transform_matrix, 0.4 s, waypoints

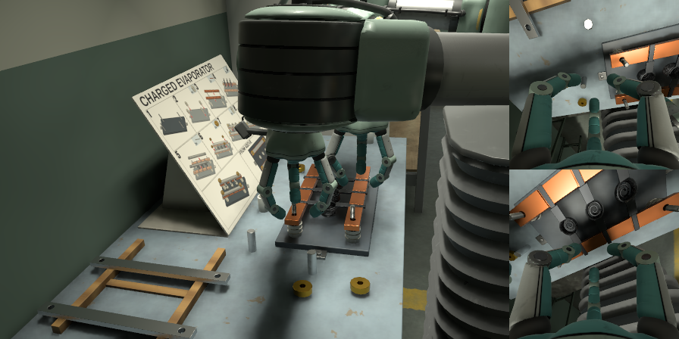R 340 -9 951, 0 -3 -100, -85 -53 1, 45, tips 0 -31 147, 27 15 146, -26 15 147. L 425 122 953, 1 0 -100, 29 -96 0, 44, tips 0 30 147, 26 -16 146, -26 -15 147. Base. Camera 274 739 1289, 31 -87 -39, -95 -30 -8
right matrix: 0.532 -0.846 0.004 0.340 -0.846 -0.532 -0.030 -0.009 0.027 0.012 -1.000 0.951; gripper: 0.045; thumb: 0.000 -0.031 0.147; index: 0.027 0.015 0.146; middle: -0.026 0.015 0.147
left matrix: 0.956 0.294 0.006 0.425 0.294 -0.956 0.002 0.122 0.006 0.000 -1.000 0.953; gripper: 0.044; thumb: 0.000 0.030 0.147; index: 0.026 -0.016 0.146; middle: -0.026 -0.015 0.147
base: 0.000 0.000 0.000

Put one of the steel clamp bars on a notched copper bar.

right matrix: 0.532 -0.847 -0.002 0.346 -0.846 -0.532 -0.034 -0.005 0.028 0.020 -0.999 0.949; index: 0.026 0.015 0.146
left matrix: 0.955 0.296 -0.001 0.430 0.296 -0.955 -0.003 0.127 -0.002 0.003 -1.000 0.949; gripper: 0.045; thumb: 0.000 0.031 0.147
base: 0.002 0.001 0.000
